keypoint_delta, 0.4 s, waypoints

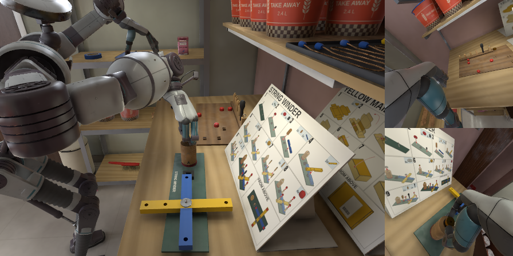R -26 404 670, 1 100 1, 33 0 -94, 15, tips 23 33 133, 27 81 135, 9 56 86. L -248 203 1147, 0 100 0, -91 0 -41, 119, tips 21 14 152, 30 -130 154, 6 -130 154. Camera 1406, -1 47 88, 100 2 0

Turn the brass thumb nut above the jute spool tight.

R500500500502500493498500506t484506500i515494500m500500499 L500500500
